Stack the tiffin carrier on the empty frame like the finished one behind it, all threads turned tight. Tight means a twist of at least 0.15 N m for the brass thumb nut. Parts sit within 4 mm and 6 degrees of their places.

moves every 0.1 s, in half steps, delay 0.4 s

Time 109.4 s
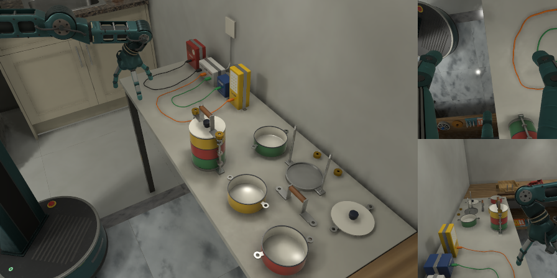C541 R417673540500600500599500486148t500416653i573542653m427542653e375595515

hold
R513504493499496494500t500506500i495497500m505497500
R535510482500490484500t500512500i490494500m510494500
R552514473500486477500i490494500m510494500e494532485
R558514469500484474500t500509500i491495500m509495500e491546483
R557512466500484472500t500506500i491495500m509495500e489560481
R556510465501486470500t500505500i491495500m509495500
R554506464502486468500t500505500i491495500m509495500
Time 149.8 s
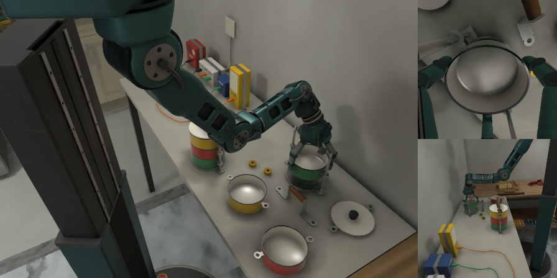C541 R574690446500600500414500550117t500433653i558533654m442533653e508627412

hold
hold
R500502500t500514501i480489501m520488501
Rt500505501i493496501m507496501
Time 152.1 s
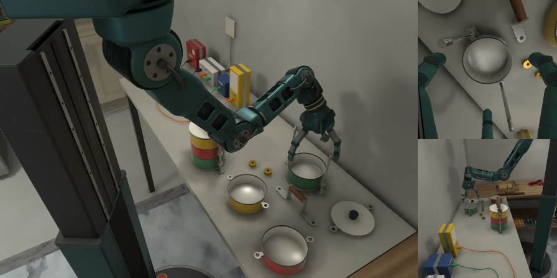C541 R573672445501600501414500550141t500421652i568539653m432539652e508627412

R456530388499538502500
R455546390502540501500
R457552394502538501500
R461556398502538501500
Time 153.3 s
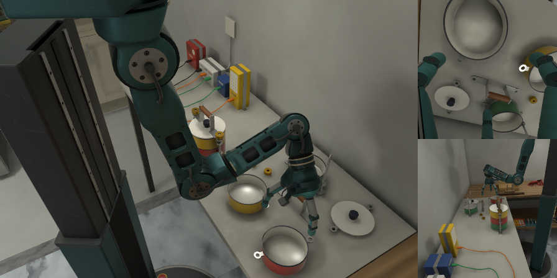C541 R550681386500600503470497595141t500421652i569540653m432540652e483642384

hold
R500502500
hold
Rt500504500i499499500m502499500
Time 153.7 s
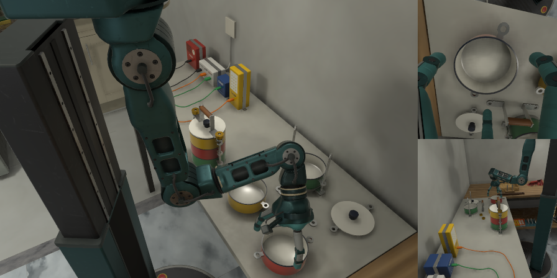C541 R544688374500600501485499599141t500421652i569540653m432540652e478642382

R500518500t500509500i494497500m506496500
R501540498t500512500i490494500m510494500
R501548498i491495500m509495500
R500542500t500502501i495497501m506497501
R500526500t500511502i484491502m517490502
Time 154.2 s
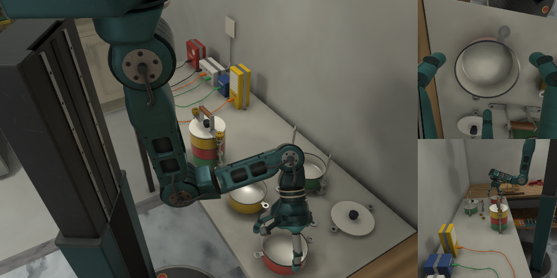C541 R544689374500600500486500599140t500422652i568540653m432539652e477643382

Rt500522501i470482500m530483500
Rt500526499i466480498m534480498
hold
hold
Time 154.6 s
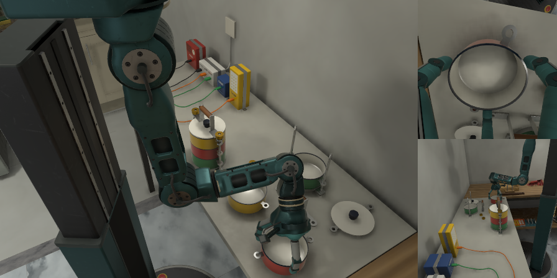C541 R544698373500600500486500599121t500432653i560535653m441534652e476643381

Rt500523500i469482499m531482499
Rt500519501i473484500m527484500
R499478502500498500500t500517500i476485500m524486500
R501448506500496500500t500516501i478486501m522487501
R515428532502476501500i479487501m521487501
R528422568502450501500t500515501i480487501m520488501
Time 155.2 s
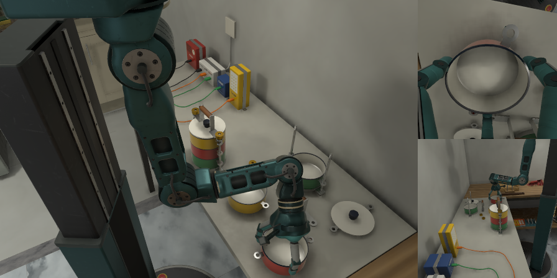C541 R544699373500600500486500599117t500434653i558534653m443533653e476643381

R536424593502432501500t500517501i478486501m522486500
R539430602500428500500t500519500i475484500m525485499
R538430607500428500500t500520500i474483500m526484499
R533428606500430500500i474483500m526484499
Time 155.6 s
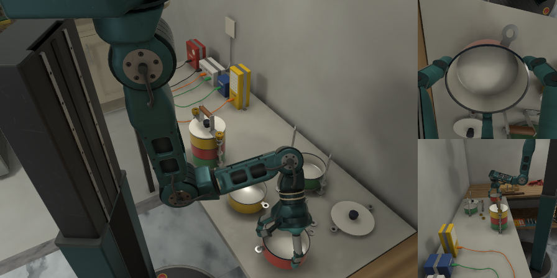C541 R545690376500600500479499598117t500433653i558534654m442533654e477643382

R527428604501434498500t500520500i474483500m526484499
R526430605504434498500i474483500m526484499
R528434606504432501500i474483500m526484499
R532436607503428502500i474483500m526484499
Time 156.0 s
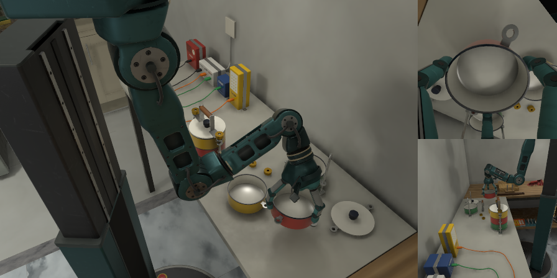C541 R553674397499600500433500574117t500433653i558534654m443533654e485641387

R540444604502424501500i474483500m526484499
R550452598503424500500i475483500m525484499
R554470584501432498500i475483500m525484499
R553486565502444497500i475483500m525484499
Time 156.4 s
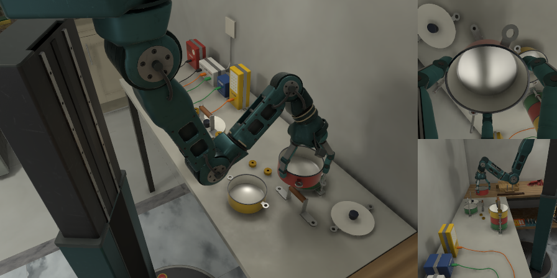C541 R559660420499600500406499533117t500433653i558534654m443533654e495638396

R534504537502466497500i475483500m525483499
R516516512501486498500i475482500m525483499
R503516500i475482500m525483499
Ri475482500m525483499
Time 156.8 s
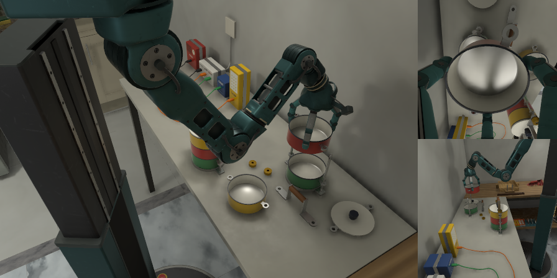C541 R569650441499600500402499479117t500433653i558534654m443533654e508630406

Ri475482500m525483499
Ri475482500m525483499
R500502500i475482500m525483499
R498516499501502498500i475482500m525483499
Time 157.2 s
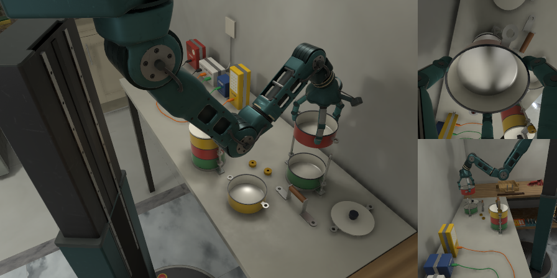C541 R574652446500600500407500463117t500433653i558534654m443533654e510628408

R498534499i475482500m525483499
R500544497500502500500i475482500m525483499
R500542497i475482500m525483499
R500532500i476482500m525483499
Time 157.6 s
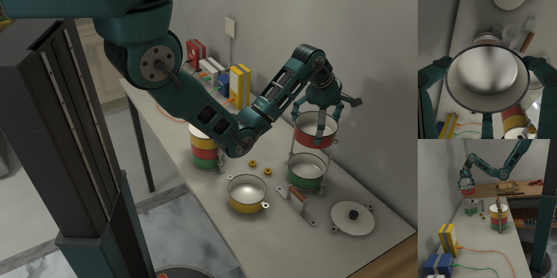C541 R574652446500600500407500464117t500433653i558534654m443533654e510628407

R500522500i476481500m525483499
R500516500i476481500m524483499
R500516500i476481500m524483499
R498522499i476481500m524483499
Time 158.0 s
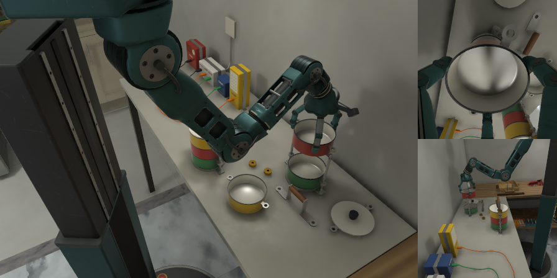C541 R573661446500600500406500465117t500433653i558534654m443533654e507631405

R500532500i476481500m524483499
R500546500i476481500m524482499
R500560500i476481500m524482499
R498562499i476481500m524482499
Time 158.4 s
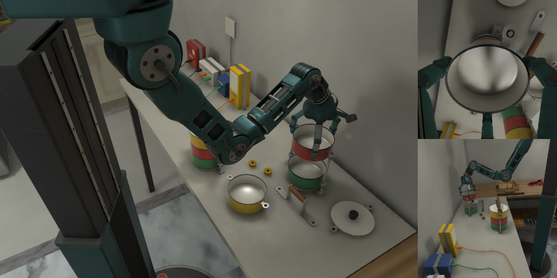C541 R574665446500600500406500465117t500433653i558534654m443533654e506631405

R500556500i476481500m524482499
R500542500i476481500m524482499
R498528499t500519500i476481500m524482499
R498512499i476480500m524482499
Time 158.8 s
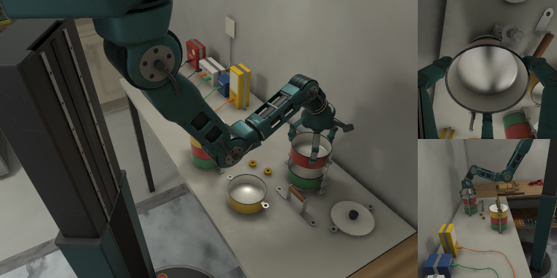C541 R574677446500600500406500465117t500433653i558534654m443533654e503633403

R500504500i476480500m524482499
Ri477480500m523482499
Ri477480500m523482499
Rt500516501i480484501m520485500
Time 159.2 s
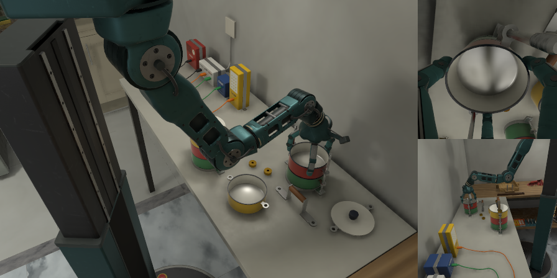C541 R574685446500600500406500465117t500433653i558534654m443533654e502633402

Rt500507501i492493501m508494501
Rt500499500i501500500m499500500
Rt500499500
Rt500498500i501501500m499501500
R500502500t500498500i502501500m499501500
Rt500495500i504502501m496502501
Rt500493500i506504500m494504500
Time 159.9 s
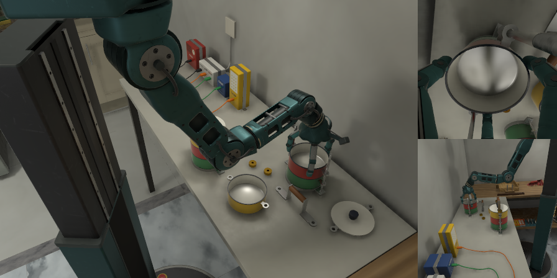C541 R574685446500600500406500465120t500432653i560534653m441534653e502633402

Rt500495499m495503499
R500498500i501501499
R500480500i500500499
R500456500
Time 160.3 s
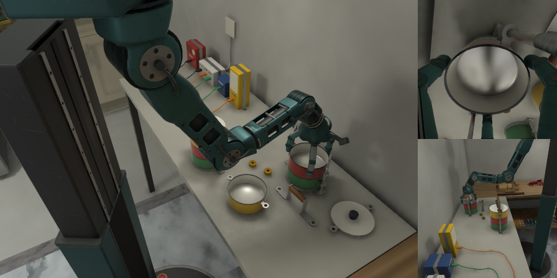C541 R573685446500600500406500465128t500428653i563536654m438536654e502634402

R500432500
R498418499t500499500i501501500m499501500
R482426493499508502500t500497500i503502500m497501500
R460450483500520503500
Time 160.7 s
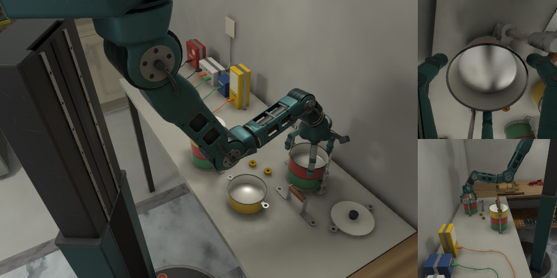C541 R573683446500600500406500465135t500424652i565538653m435538653e502633402

R430486472500532503500
R409520463498540503500
R397538459494542501500
R394540456496540499500
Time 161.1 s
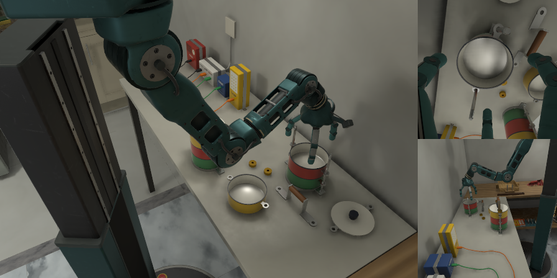C541 R570667444500600501404500471140t500422652i568539653m432539653e502633403

R397540456496538499500
R398544455497534500500
R405548455500532500500
R414550457503530500500
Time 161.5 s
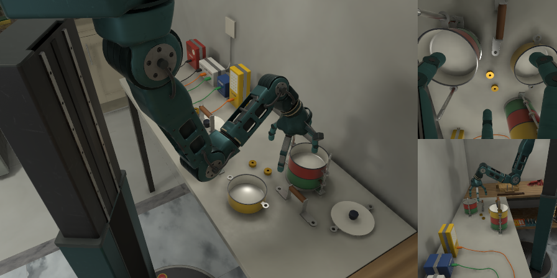C541 R552671437500600499400500497141t500421652i569540653m432539653e491638398

R434550468503522500500
R458548479502514501500
R480532489500508503500
R495514496
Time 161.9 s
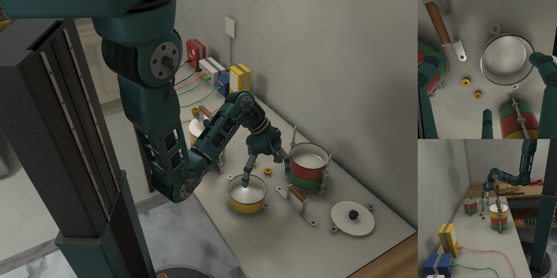C541 R531681427501600499403501522141t500421652i569540653m432539653e474643385

hold
hold
R499522502t500503500m501500500
R497544500t500509500i495497500m506497500
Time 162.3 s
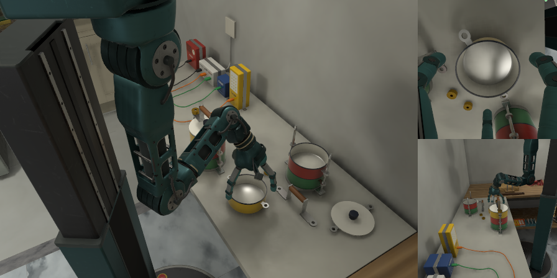C541 R523689423500600500405500532141t500421652i569540653m432539653e467643377

R498548499t500512500i490494500m510494500
R500538500m509495500
R500522500t500499501i498499501m502499501
R500508500t500506502i490494502m511493502
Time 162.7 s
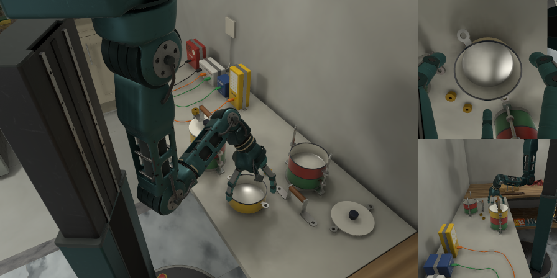C541 R523692423500600500405500532140t500423652i569540653m432539653e467643376

Rt500517502i475486502m525485501
Rt500528499i464479497m536479496
Rm535480496
hold
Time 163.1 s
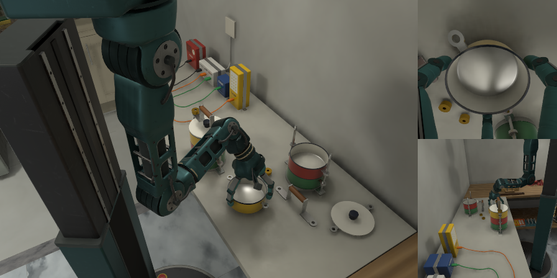C541 R522699423500600500405500532123t500430653i561535653m440535653e467643376

R502494501
R502472501
R504444501t500524500i468482498m532481497
R523420510501504498500t500523500i470483498m530482498
R543408519501510498500t500522500i472483499m529483498
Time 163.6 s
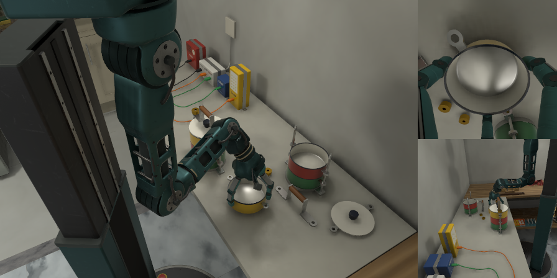C541 R523699423500600500405500532116t500433653i558533654m443533654e467643376

R563408530501514498500t500521500i473484499m528484498
R578416537500516500500t500520500i473485499m527484499
R588426540499516502500i474485499m526485499
R594434539499514502500t500519500
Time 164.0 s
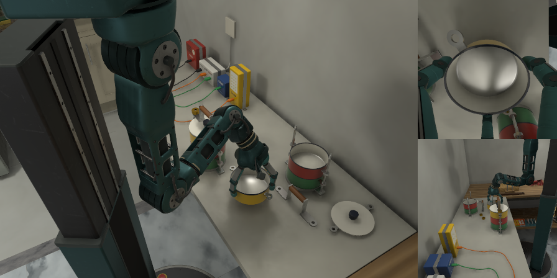C541 R526686425501600500406500534117t500433653i558533654m443533654e468643378

R597438539499512502500i475485499
R597438539499510502500m525485499
R594436539500508500500
R590438538
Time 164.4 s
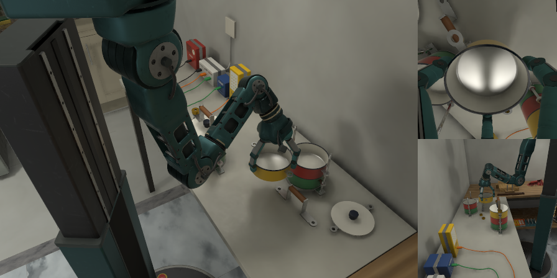C541 R545668433500600500411500545117t500433653i558534654m443533654e488639399

R575450537501502498500
R558468530i476486500
R532492518501500496500
R511508506
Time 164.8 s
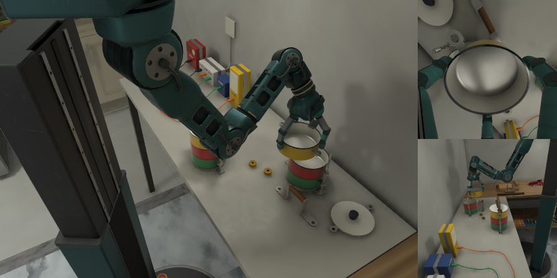C541 R565655442499600500413499550117t500433653i558534654m443533654e507628412

hold
hold
hold
hold
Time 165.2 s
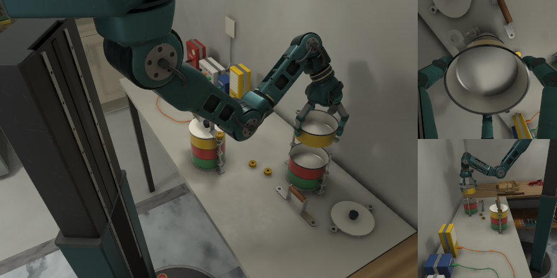C541 R574652446500600500414500550117t500433653i558534654m443533654e513622416

R500520500
R500542500499502502500
R498548499
R497540500
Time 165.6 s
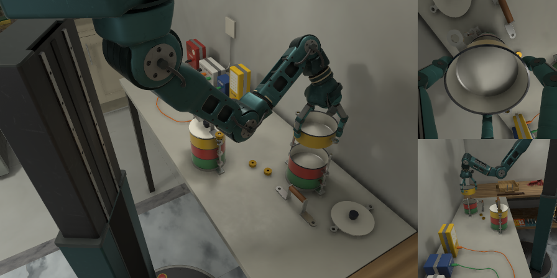C541 R573652446500600500414500550117t500433653i558534654m443533654e512623416

R497532500
R500522500
R500516500
R500514500
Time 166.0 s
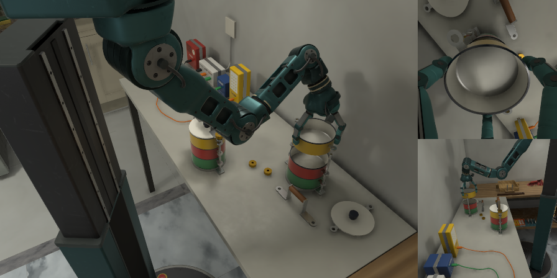C541 R573660446500600500414500551117t500433653i558534654m443533654e511624415

R500518500
R500522500
R500524500
R500526500
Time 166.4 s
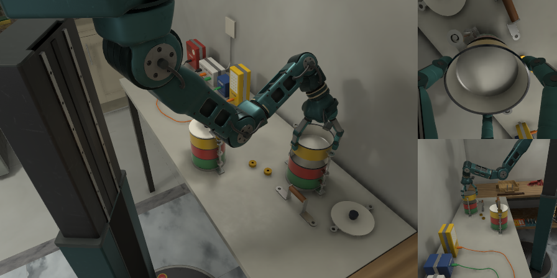C541 R573666446500600500414500551117t500433653i558534654m443533654e510625414

R498530499t500518501i476485500m524485500
R498528499i477486500m524486500
R502518501
R500504503
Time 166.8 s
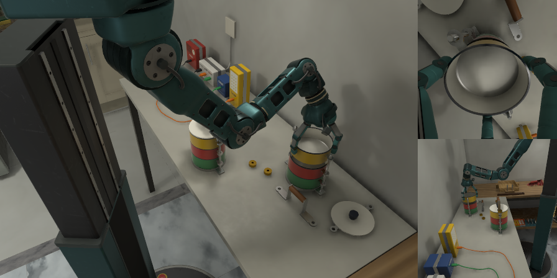C541 R573670446500600500414500551117t500433653i558534654m443533653e509626414

Ri476485500m525485500
hold
hold
R503502500t500519501i476485500m525485499
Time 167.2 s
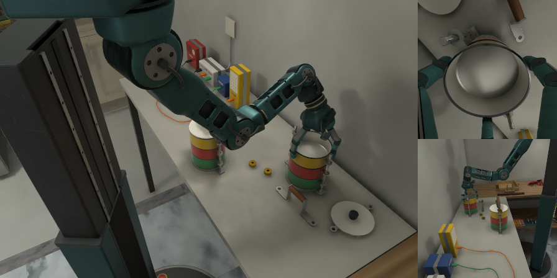C541 R573674446500600499414500551117t500433653i558534654m443533653e509626413

R504502498t500520501i475484500m526484499
R503502500
R500504500t500515501i481488501m520488500
R499504502t500505501i493496501m507496501
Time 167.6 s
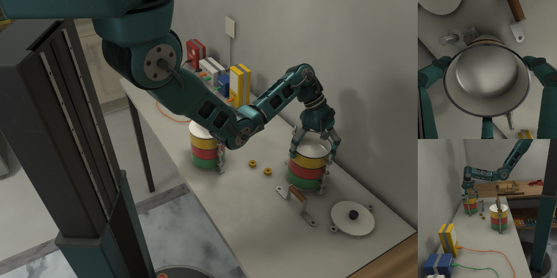C541 R573674446500600499414501551117t500433653i558534654m443533654e509626413

Rt500499500i501500500m499500500
Rt500499500i501501500m499501500
Rt500498500i501501500m498501500
R500500500502500501500t500498500i502501500m498501500
